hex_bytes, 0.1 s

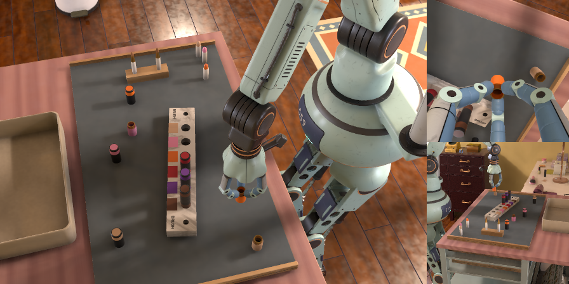R 78 956 605, 1 100 -1, 3 -1 -100, 14, tips 0 -15 146, 12 7 146, -13 8 146. Base. Camera 1073, 1 79 61, 100 -2 0

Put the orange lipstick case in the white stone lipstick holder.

75F73977B8078037DCFFF800800800800800800800800800800800800
